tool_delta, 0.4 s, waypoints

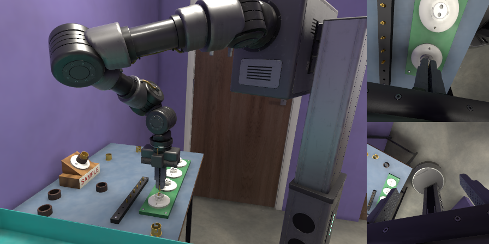R 188 -31 1231, 0 100 0, 85 0 53, 110. L -56 383 658, 0 100 0, 98 0 -19, 3. Camera 453, 1 26 97, 100 -4 0

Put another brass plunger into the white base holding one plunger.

R500500500 L500500509500500500497
